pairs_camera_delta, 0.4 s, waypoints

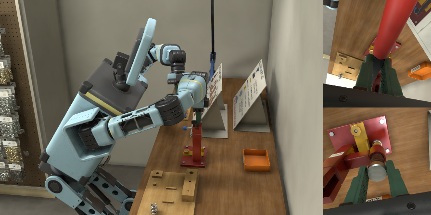R 173 63 1910, 3 91 42, 16 -42 89, 29. L 92 -49 2054, 6 100 -8, 100 -6 8, 14. Base. Camera 1041, -3 -91 -42

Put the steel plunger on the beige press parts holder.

R: position x=-8 y=-128 z=-78 rotation rx=+0.0 ry=+0.1 rz=-0.1 grip=-28 | L: position x=-1 y=-1 z=+0 rotation rx=-0.2 ry=+0.0 rz=+0.0 grip=-14 | base forward=+0 left=+0 turn_left=+0.0
